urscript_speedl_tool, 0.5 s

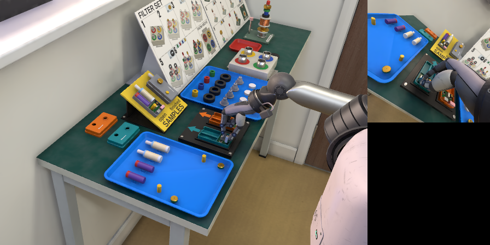R 160 651 820, -13 97 -20, -88 -2 47, 0, tips 14 30 104, 14 47 105, 5 37 56, -8 35 50. Base. Camera 697, 3 60 80, 100 -6 0

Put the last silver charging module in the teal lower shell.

speedl(in_tool([-0.001, -0.005, 0.006, 0.00, 0.00, 0.00]), a=5)
rq_move(254)
set_thumb([0.000, 0.000, 0.000])
set_index([0.000, 0.000, 0.000])
set_middle([0.000, 0.000, 0.000])
set_ring([0.000, 0.000, 0.000])
set_base([0.000, 0.000, 0.000])
